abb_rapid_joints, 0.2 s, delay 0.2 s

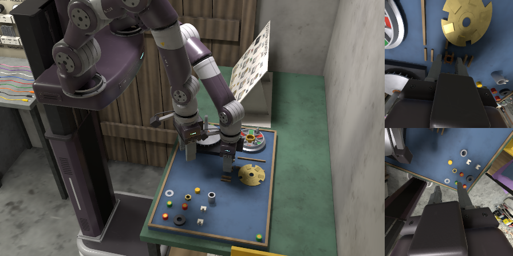R joints 10 31 20 114 -1 15 -45, 389 -250 1054, 0 0 -100, 58 -81 0, 40. L joints -35 89 3 43 0 46 35, 500 -122 894, 0 0 -100, 0 -100 0, 35. Torso joints 895. Base. Camera 601 -1057 1849, -18 74 -65, 98 22 -2
T_ROB_R: MoveAbsJ [10.2,30.7,19.5,114.2,-1.0,15.4,-44.7], vmax, fine, tool0;
T_ROB_R: g_MoveTo 39.9;
T_ROB_L: MoveAbsJ [-35.2,88.8,2.7,42.5,0.2,45.7,35.0], vmax, fine, tool0;
T_ROB_L: g_MoveTo 35.0;
Set_torso [894.5];
Set_base [0.0,0.0,0.0];

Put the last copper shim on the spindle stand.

T_ROB_L: MoveAbsJ [-35.2,91.0,1.9,40.4,0.2,46.4,35.0], vmax, fine, tool0;
T_ROB_L: g_MoveTo 18.0;
